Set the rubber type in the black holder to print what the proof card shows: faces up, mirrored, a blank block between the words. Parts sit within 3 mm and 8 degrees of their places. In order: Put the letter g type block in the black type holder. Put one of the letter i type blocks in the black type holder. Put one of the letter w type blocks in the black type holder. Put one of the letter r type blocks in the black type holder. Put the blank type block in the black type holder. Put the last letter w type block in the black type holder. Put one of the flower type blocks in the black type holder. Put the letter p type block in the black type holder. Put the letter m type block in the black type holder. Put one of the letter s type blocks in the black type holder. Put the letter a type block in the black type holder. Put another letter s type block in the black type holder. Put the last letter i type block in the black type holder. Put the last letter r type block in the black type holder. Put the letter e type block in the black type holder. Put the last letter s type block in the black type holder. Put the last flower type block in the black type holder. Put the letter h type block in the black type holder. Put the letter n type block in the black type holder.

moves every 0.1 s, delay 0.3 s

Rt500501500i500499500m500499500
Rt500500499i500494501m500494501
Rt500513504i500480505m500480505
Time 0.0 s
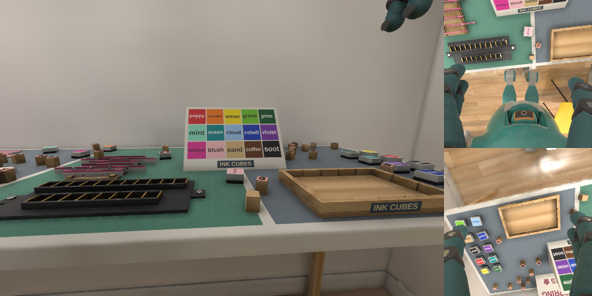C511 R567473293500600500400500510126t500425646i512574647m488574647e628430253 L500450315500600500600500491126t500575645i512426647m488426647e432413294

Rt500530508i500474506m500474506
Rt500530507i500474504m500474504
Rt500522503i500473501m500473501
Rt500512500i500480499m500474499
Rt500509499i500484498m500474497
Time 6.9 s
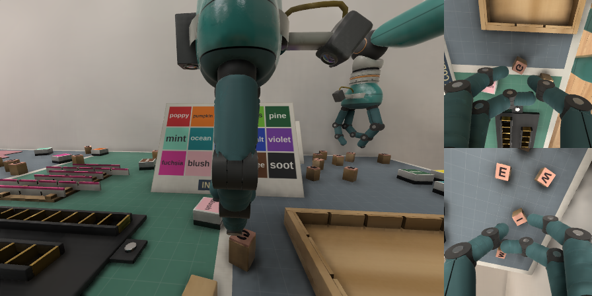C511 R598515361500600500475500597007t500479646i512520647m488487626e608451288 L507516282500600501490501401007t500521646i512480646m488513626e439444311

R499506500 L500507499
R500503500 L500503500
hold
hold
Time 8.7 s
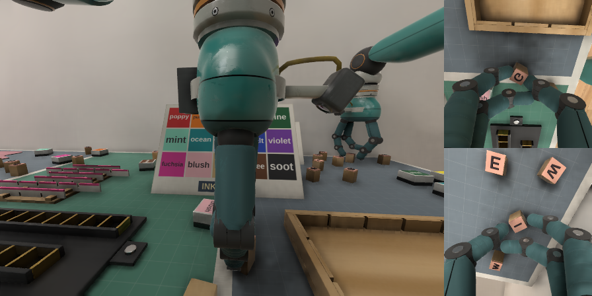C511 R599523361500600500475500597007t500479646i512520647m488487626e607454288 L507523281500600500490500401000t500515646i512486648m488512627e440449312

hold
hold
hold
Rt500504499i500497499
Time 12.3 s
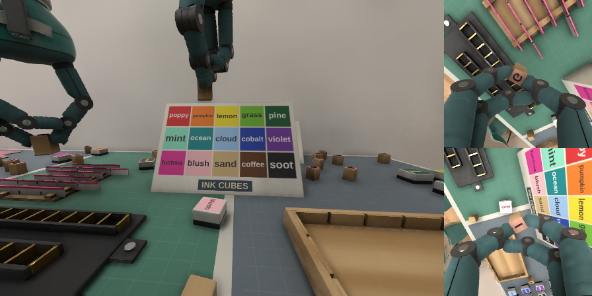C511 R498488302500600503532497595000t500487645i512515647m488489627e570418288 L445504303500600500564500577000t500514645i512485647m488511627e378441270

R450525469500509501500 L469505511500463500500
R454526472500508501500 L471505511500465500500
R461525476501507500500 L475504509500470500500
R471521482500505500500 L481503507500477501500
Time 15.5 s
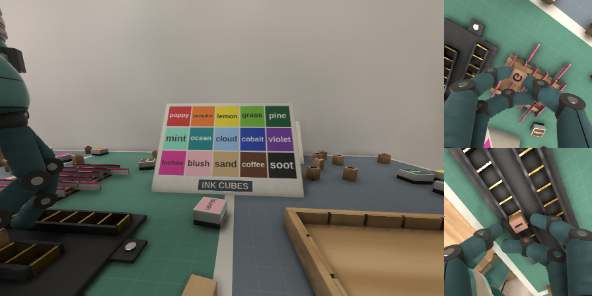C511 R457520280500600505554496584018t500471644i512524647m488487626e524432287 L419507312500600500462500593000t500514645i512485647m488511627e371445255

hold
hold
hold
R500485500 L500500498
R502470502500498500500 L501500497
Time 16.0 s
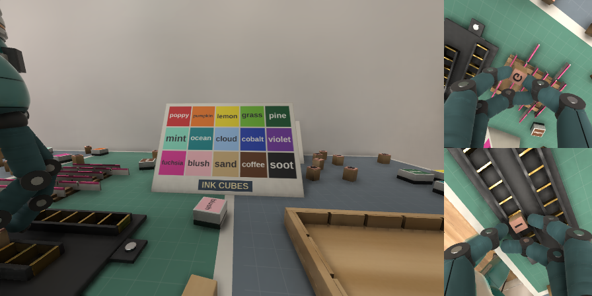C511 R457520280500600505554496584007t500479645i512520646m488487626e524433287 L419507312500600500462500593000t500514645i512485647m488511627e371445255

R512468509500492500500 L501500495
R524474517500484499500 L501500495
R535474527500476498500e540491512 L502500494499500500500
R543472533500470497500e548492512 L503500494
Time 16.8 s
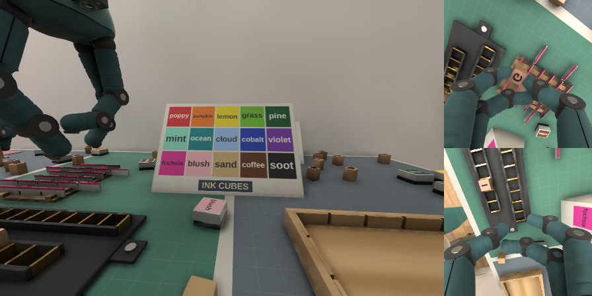C511 R472502290501600505523495597007t500479645i512520646m488487626e543426291 L420507309500600499462501593000t500514645i512485647m488511627e370445253

R547469535502467497500 L502501494
R547472535502467497500e543501495 L502501493
R550480536503466497500e542504494 L502501493499500500500
R551488537503464498500e543510494 L501501494
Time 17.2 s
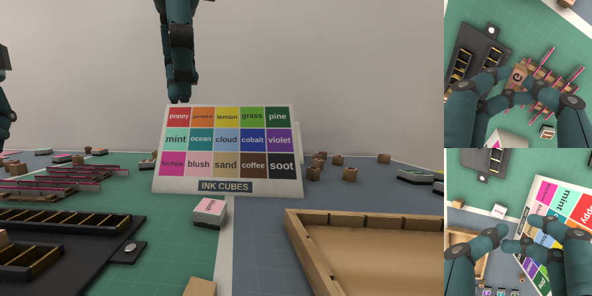C511 R495488307502600507469494595007t500479645i512520646m488487626e565426293 L421508306500600498462502593000t500514645i512485647m488511627e370445252

R553495539503463498500e543514493 L502502494
R554501539503463498500e541517492 L502502493
R552511538504464499500e537521493 L502502493499500501500
R550521537504465499500e535524492 L501502494
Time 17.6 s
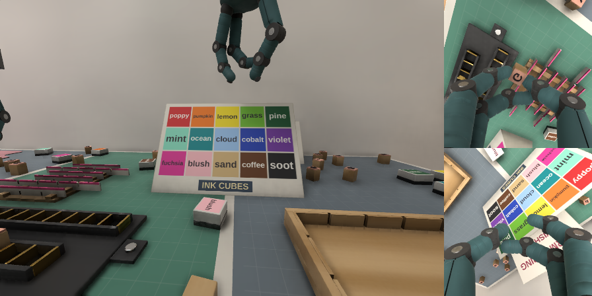C511 R517480322500599511426492566007t500479645i512520646m488487626e584428291 L421508303500600498462502592000t500514645i512485647m488511627e369445251

R548528535503467499500e531526492 L502502494
R548530535503467500500e527525492 L502502494
R548531535503467501500 L502503494
R548531535504467501500 L501504494499500500500
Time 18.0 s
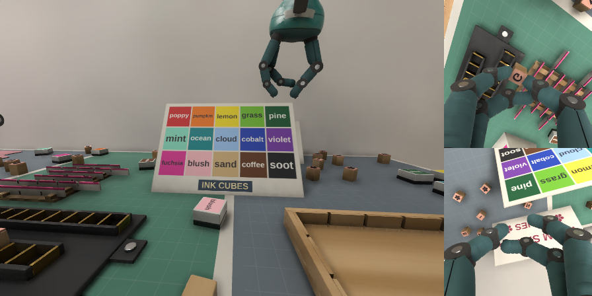C511 R540486338494599515402491520007t500479645i512520646m488487626e601437288 L422509300499600497462503592000t500514645i512485647m488511627e369445250

R548528535504467501500 L501505496
R548526535503466501500 L501505496
R542527531502469502500 L501505496
R536528526502474502500 L501504497
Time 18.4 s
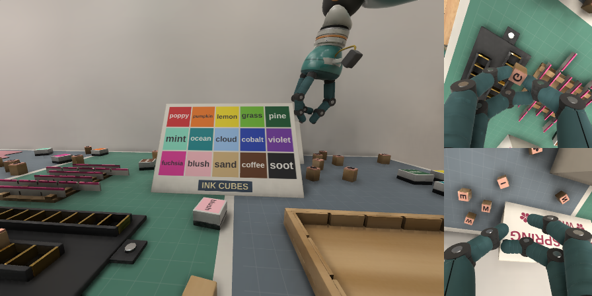C511 R560499353486598514405490472007t500479645i512520646m488487626e610448285 L423510298499600496462503592000t500514645i512485647m488511627e369445249

R527523520502481501500 L501503498
R519516514502487500500 L500502498
R509508507502493500500
hold
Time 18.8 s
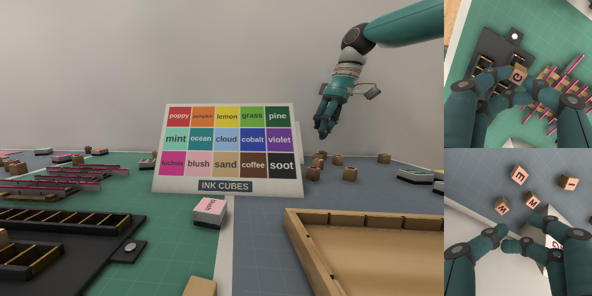C511 R578511365478597508424488435007t500479645i512520646m488487626e609458288 L423512296499600496462503592000t500514645i512485647m488511627e369446248

hold
hold
R501502499 L500504499499501500500
R501504498500499499500 L500508499498501500500
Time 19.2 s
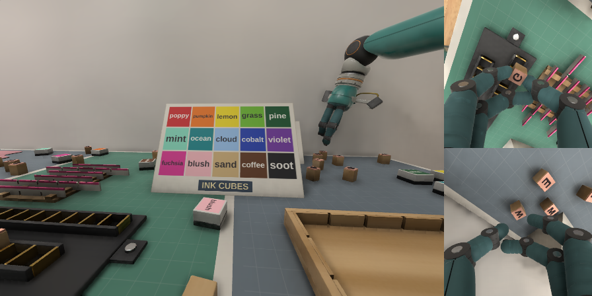C511 R581514368477597508431489429007t500479645i512520646m488487626e606461290 L423513296499600496462503592000t500514645i512485647m488511627e369446248

R499508499 L500511499
R497511500 L500512500
R496514501 L500511500
R497513501 L500509500
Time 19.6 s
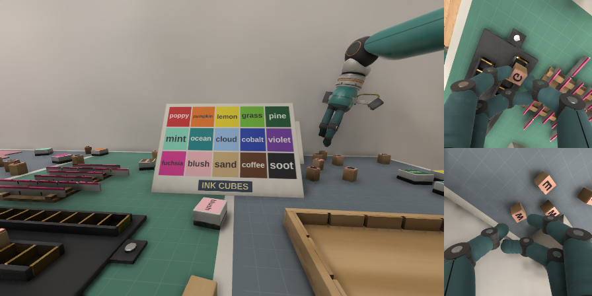C511 R582515368478597508431490428007t500479645i512520646m488487626e607462290 L423515295499600494463505593000t500514645i512485647m488511627e369446249

R498510501 L500509500
R499506500 L500509500
hold
R500501500 L500502500
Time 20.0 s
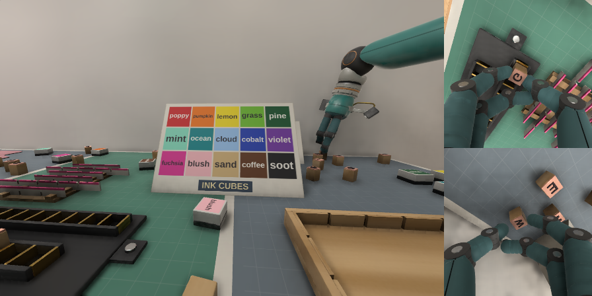C511 R580520368478597508431490428007t500479645i512520646m488487626e607464290 L423519295499600494463505593000t500514645i512485647m488511627e369446250

L500500500
hold
Rt500507500i500493500
hold
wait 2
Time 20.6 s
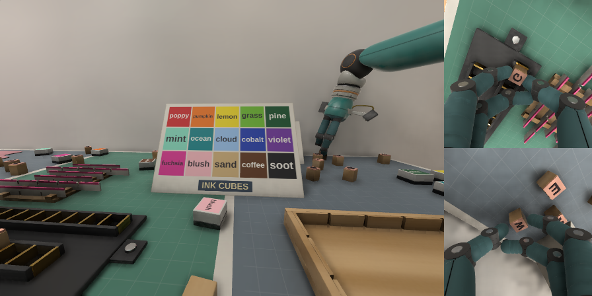C511 R580521368478597508431490428007t500479645i512520646m488487626e607465290 L423521295499600494463505593000t500514645i512485647m488511627e369446250

Rt500504500i500496500
Rt500506499i500495499
Rt500508498i500493498
Rt500509497i500492497
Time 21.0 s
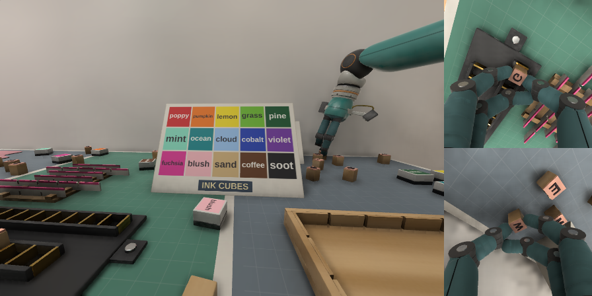C511 R580521368478597508431490428000t500484646i512515647m488488627e607465290 L423521295499600494463505593000t500514645i512485647m488511627e369446250

Rt500510496i500491496
Ri500490496
hold
hold
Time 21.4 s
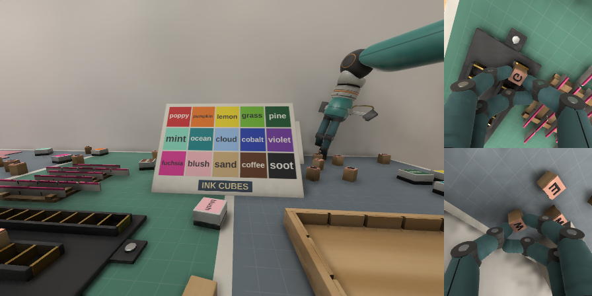C511 R580521368478597508431490428000t500485646i512514647m488488627e607465290 L423521295499600494463505593000t500514645i512485647m488511627e369446250

Lt500511500i500494500
Lt500516499i500491500
Lt500518498i500489500
Lt500505500i500495500
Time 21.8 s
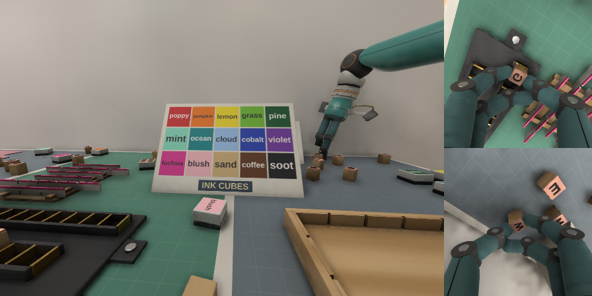C511 R580521368478597508431490428000t500486646i512514647m488489627e607465290 L423521295499600494463505593000t500514645i512485647m488511627e369446250

Lt500495501i500501500
Lt500492502i500504500
Lt500494501
hold
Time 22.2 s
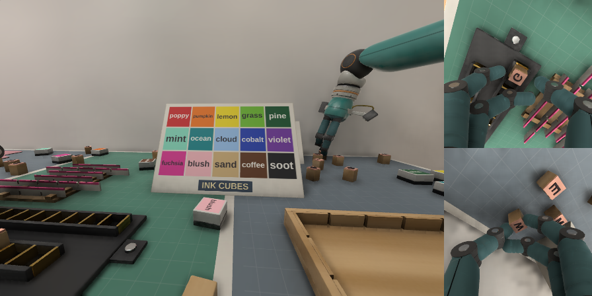C511 R580522368478597508431490428000t500486646i512514647m488489627e607465290 L423521295499600494463505593017t500529644i512476647m488513626e369446250

Lt500498500
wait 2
R500484500 L500485500
R498469499 L500472500
R490466492500499500500 L500477500
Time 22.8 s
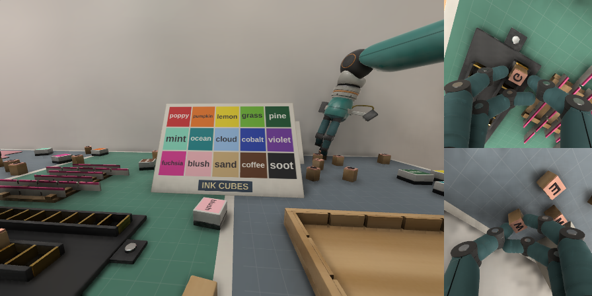C511 R580521368478597508431490428000t500486646i512514647m488489627e607465290 L423521295499600494463505593007t500521645i512480647m488513626e369446250

R480471483 L501491500500501500500
R469470476499498500500e510483490 L502497501
R461467470e508480491 L503498502500502500500
R457465467500498501500e505479492 L503497502501502500500
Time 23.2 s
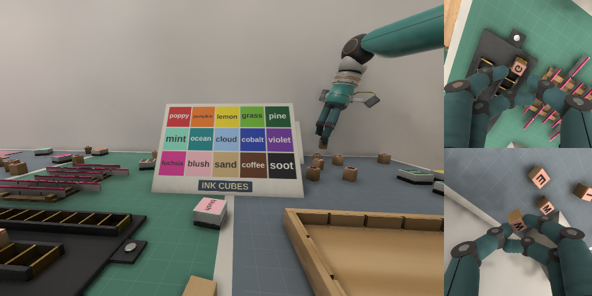C511 R578512367478597508431490428000t500486646i512514647m488489627e607461290 L423513295499600495463505593007t500521645i512480647m488513626e369445248

R458463467500497501500 L502497501501502500500
R458463466499497500500 L502498501501502500500
R458463467499497500500 L503498502500502500500
R456465466 L503497502500502500500
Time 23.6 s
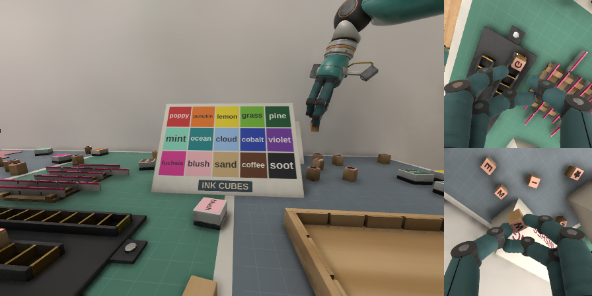C511 R563498355477597507433490426000t500486646i512514647m488489627e611453286 L424512296499600495465504594007t500521645i512480647m488513626e369445249

R456470465499498501500 L503497501501502500500
R454484463499497500500e486487505 L503497501501502500500
R451499462500497500500e484491507 L503498501501502500500
R451513462500497500500e483496509 L502498502
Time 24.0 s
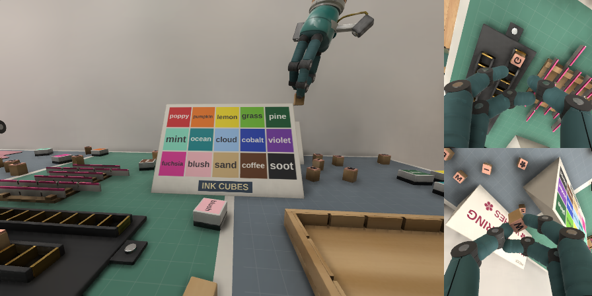C511 R544483340477597506436490424000t500486646i512514647m488489627e608445286 L425511297499600496468504595007t500521645i512480647m488513626e369445251

R452521463499497501500 L502498502500502500500
R452524463499497501500 L503498502501502499500
R453525464499497501500 L503498501501502499500
R453524463500497501500 L503497501501502500500
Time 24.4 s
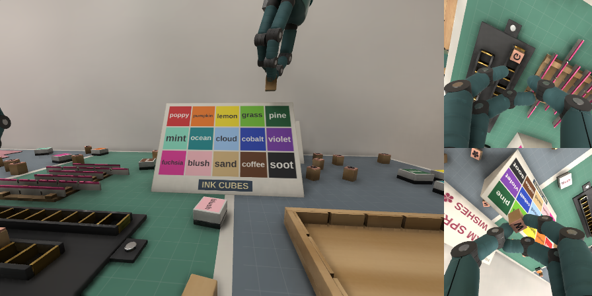C511 R524481324477597505439490421000t500486646i512514647m488489627e601441289 L427510297499600497471503596007t500521645i512480647m488513626e370445251

R453524462e462502514 L503498502500502500500
R452524462500498500500e457501513 L503498502500502500500
R452524463499497500500e453501511 L503498502501503500500
R452521462499497501500 L503498501501503500500
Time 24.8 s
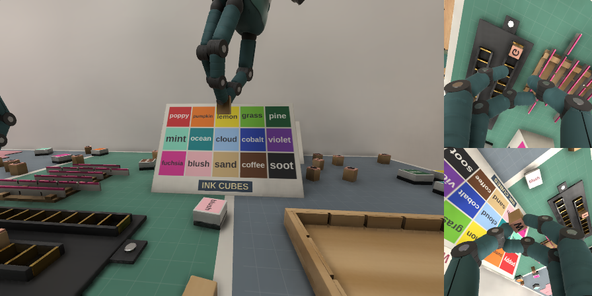C511 R503491308476597504442489419000t500486646i512514647m488489627e589443295 L428509298499600498474502596007t500521645i512480647m488513626e370445252

R453518463500497501500 L503498501501502499500
R457520465 L503499501500502499500
R463521471500498501500 L502499502500502500500
R473518479 L502499502
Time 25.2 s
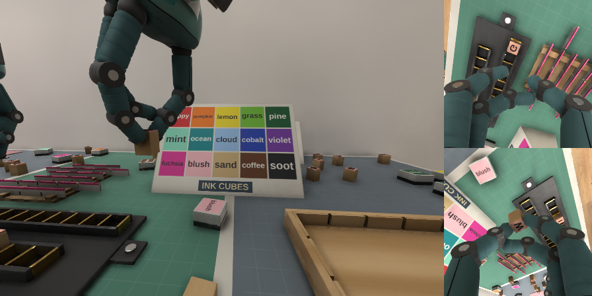C511 R482501292476597502445489417000t500486646i512514647m488489627e569444300 L429508299499600499477501597007t500521645i512480647m488513626e370445254

R482514485499499500500 L502499501501501500500
R491507493
hold
R500500500
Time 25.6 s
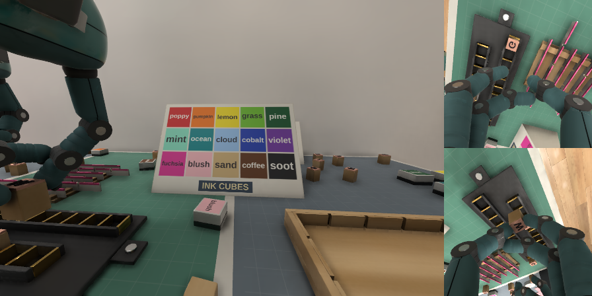C511 R467509280476597502448489415000t500486646i512514647m488489627e550447301 L430508299500600499480501598007t500521645i512480647m488513626e371445255

hold
hold
R498500503501499500500
R495501506
R494503507
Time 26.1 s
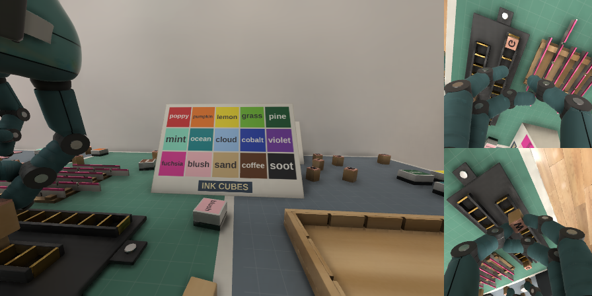C511 R464512278476597501448488415000t500486646i512514647m488489627e547448300 L430508299500600500480500598007t500521645i512480647m488513626e371445255

R495505506
R497506504
R498506502
R500508500e499502500
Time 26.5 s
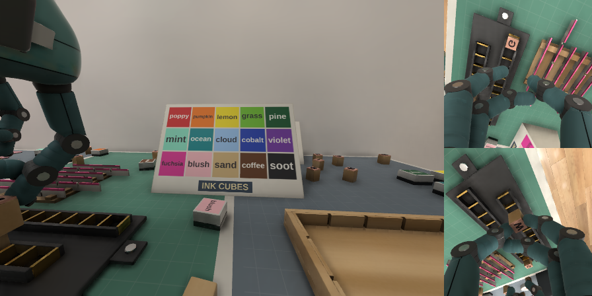C511 R462512280476597502449489415000t500486646i512514647m488489627e546449300 L430508299500600500480500598007t500521645i512480647m488513626e371445255

R500510499e499501500
R500509500
R500509500
R500509500
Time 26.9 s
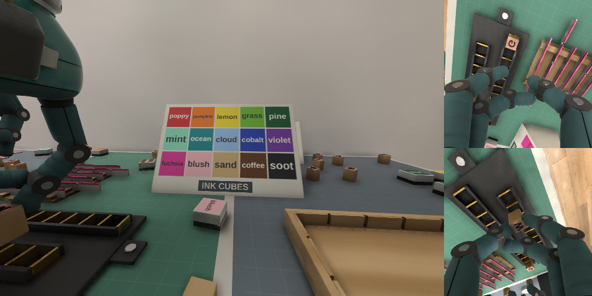C511 R461515281476597502449489415000t500486646i512514647m488489627e545450300 L430508299500600500480500598007t500521645i512480647m488513626e371445255

R500508500
R500505500
hold
hold
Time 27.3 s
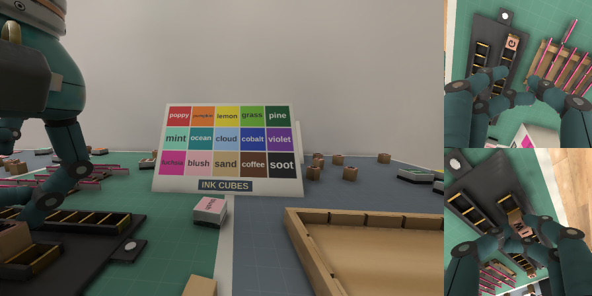C511 R461519281476597502449489415000t500486646i512514647m488489627e545451301 L430507299500600500480500598007t500521645i512480647m488513626e371445255

Rt500491500i500506500
Rt500484499i500511500
Rt500483498i500514500
Rt500492499i500507500
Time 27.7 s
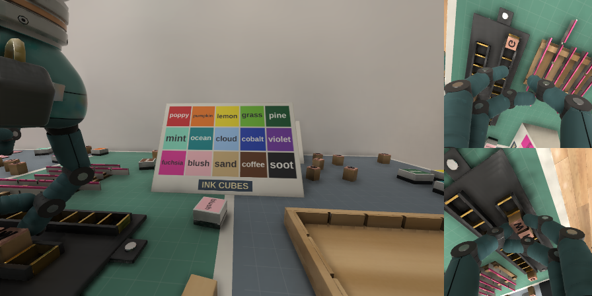C511 R461520281476597502449489415000t500486646i512514647m488489627e545452301 L430507299500600500480500598007t500521645i512480647m488513626e371445255

Rt500503500i500499500
Rt500508501i500495500
Rt500508501i500495500
hold
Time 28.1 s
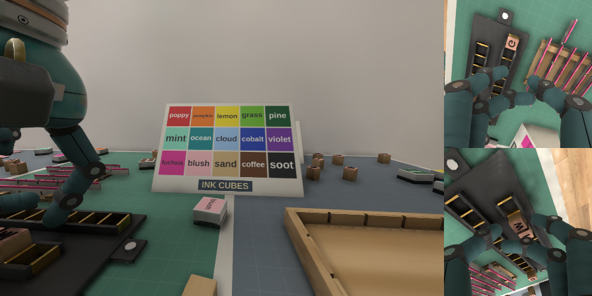C511 R461520281476597502449489415019t500470645i512525647m488487626e545452301 L430507299500600500480500598007t500521645i512480647m488513626e371445255

hold
hold
hold
R500485500 L508498499
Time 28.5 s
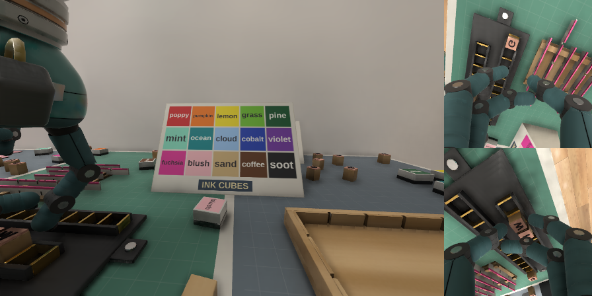C511 R461520281476597502449489415009t500478646i512520647m488487626e545452301 L430507299500600500480500598007t500521645i512480647m488513626e371445255

R503472500 L517496499
R516475502500498499500 L526495498
R533487503500496498500 L532495497
R549492505500495497500e545493503 L537496497e517492534
R558492506500494497500e554491500 L538497497
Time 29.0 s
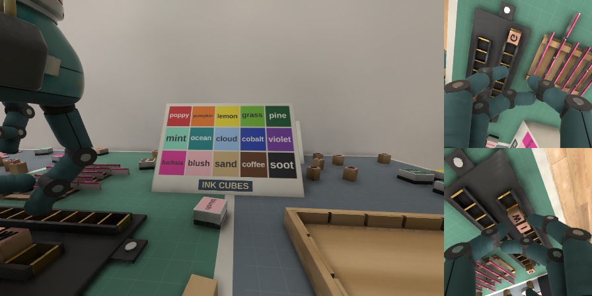C511 R462514281476597502449489415007t500479646i512520647m488487626e546449300 L434506299500600500480500598007t500521645i512480647m488513626e372444258

R563493506500493496500 L539497496
R563494506500493496500 L539499495
R563496507500493496500 L538500493
R564497507500493496500e560498481 L538501490
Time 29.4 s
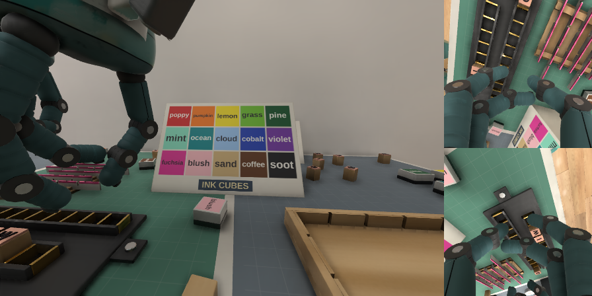C511 R481509282479598500455491411007t500479646i512520647m488487626e564446301 L449505298500600500480500598007t500521645i512480647m488513626e379441272

R564498506501493495500 L538502487
R564500506501493495500 L536503486
R563501506500493496500 L534504484
R564502506500493496500e552502459 L534504481
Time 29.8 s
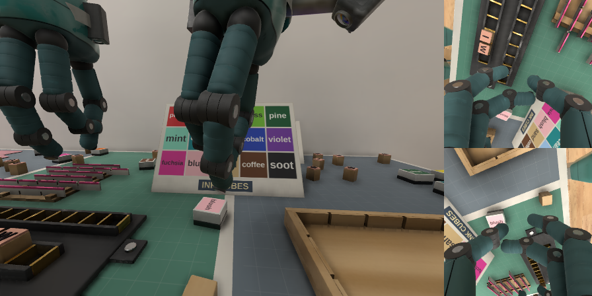C511 R508507284484599498464493407007t500479646i512520647m488487626e590446296 L466505295500600500480500598007t500521645i512480647m488513626e392439287

R564503506501493495500e548500455 L533506479
R563505506501493495500e543501452 L531507477
R563506506501493496500 L529508476
R563507505501493496500 L527509475e543495512
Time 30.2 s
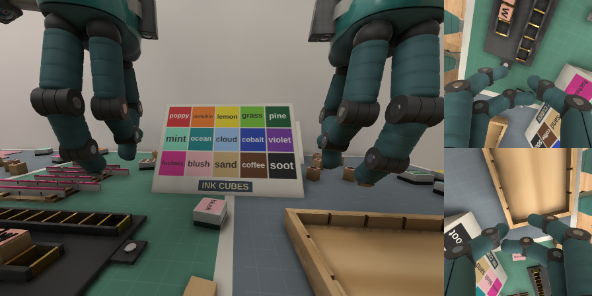C511 R536508286490599498474495404007t500479646i512520647m488487626e615447280 L481506288500600500480500598007t500521645i512480647m488513626e408437299

R557507505502493496500 L524510477
R550508505501494496500 L521510480
R537510504501496497500 L515510485
R524510502501497498500 L510508491
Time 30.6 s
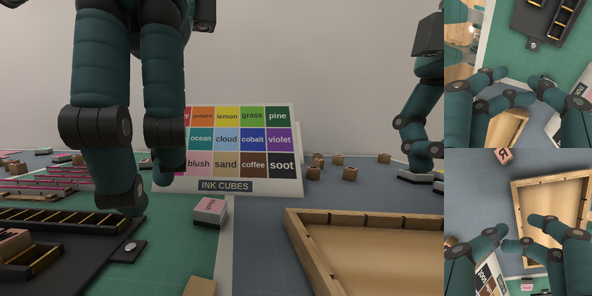C511 R563510288495600498483498401007t500479646i512520647m488487626e632448258 L494510277500600500480500598007t500521645i512480647m488513626e427435306

R511506501 L505505496
L501502499
hold
hold
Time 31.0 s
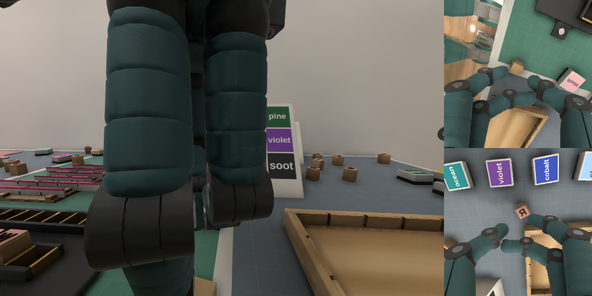C511 R580514290499600500490500400007t500479646i512520647m488487626e638448244 L501514270500600500480500598007t500521645i512480647m488513626e440435308

R500500500
hold
R499501498 L501501500
R498503493 L502504501
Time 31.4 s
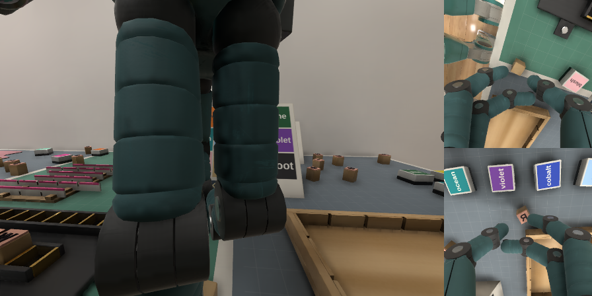C511 R581515290500600500491500400007t500479646i512520647m488487626e638448244 L501514270500600500480500598007t500521645i512480647m488513626e440436309

R498506493 L503508501500501500500
R499509496 L501510501
R499512499 L500512501
R499514500 L500513500
R500512500 L500512499
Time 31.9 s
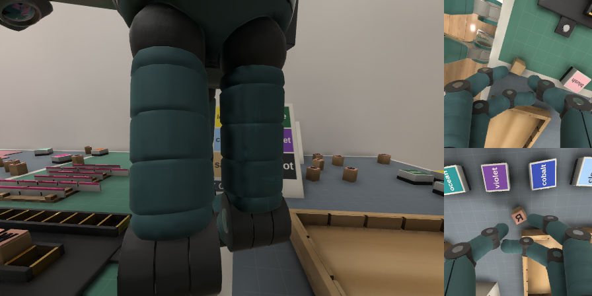C511 R580516288500600500491500400007t500479646i512520647m488487626e638448243 L502516270500600500481500598007t500521645i512480647m488513626e441437309

R500508500 L500508500
R500504500 L500504500
R500502500
hold
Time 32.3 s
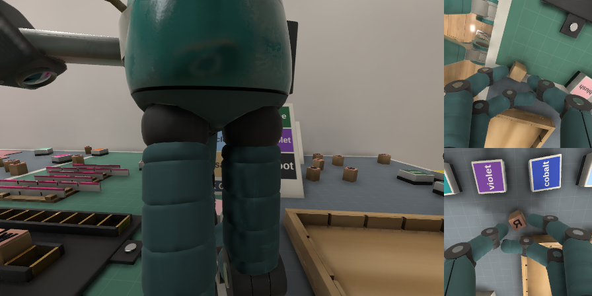C511 R580521287500600500491500400007t500479646i512520647m488487626e638449244 L502521270500600500481500598007t500521645i512480647m488513626e443441310

hold
Rt500507500i500493500
hold
hold
hold
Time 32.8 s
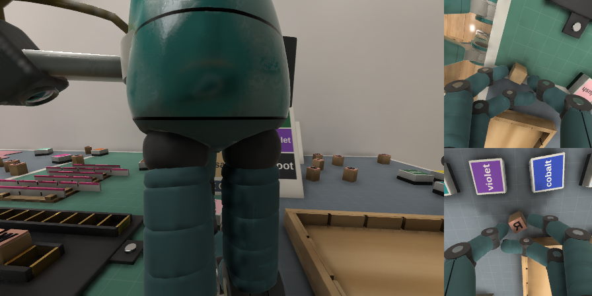C511 R580523288500600500491500400007t500479646i512520647m488487626e638450244 L502523270500600500481500598007t500521645i512480647m488513626e443442311

Rt500503499i500496499
Rt500505498i500494498
Rt500507497i500493497
Rt500509497i500492497
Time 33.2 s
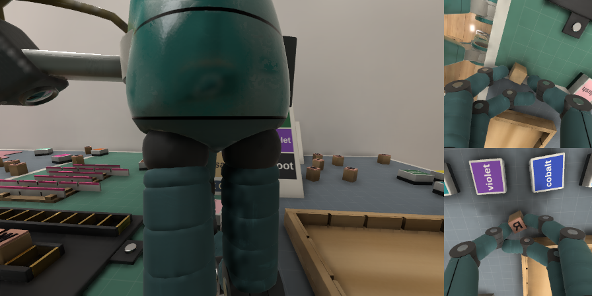C511 R580522288500600500491500400001t500484646i512515647m488488627e638450244 L502522270500600500481500598007t500521645i512480647m488513626e443441311

Rt500510496i500492496
Rt500511496
hold
hold
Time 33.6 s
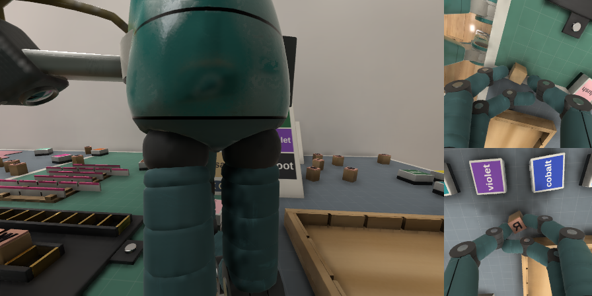C511 R580522288500600500491500400000t500485646i512514647m488488627e638450244 L502522270500600500481500598007t500521645i512480647m488513626e443441311

Lt500494500i500507500
hold
hold
Lt500497500
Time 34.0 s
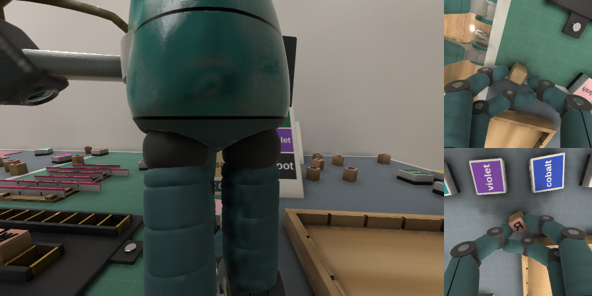C511 R580522288500600500491500400000t500486645i512515646m488489627e638450244 L502522270500600500481500598007t500521645i512480647m488513626e443441311

Li500504499
Lt500495499i500505499
Lt500492498i500506498
Lt500490497i500507497
Lt500489496
